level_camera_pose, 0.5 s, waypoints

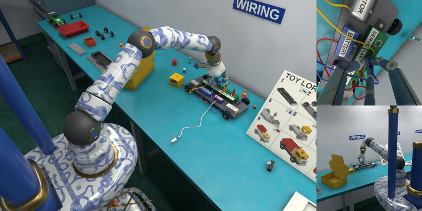R 259 717 909, 25 95 20, 75 -32 58, 6, tips 0 -10 144, 9 6 145, -8 8 145. Base. Camera 790, -4 69 73, 100 5 0
R565679477525595520575468558006t500500500i500500500m500500500 B500500500

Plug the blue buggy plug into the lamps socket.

R565680477524595520575469559032t500485503i513506501m487504501
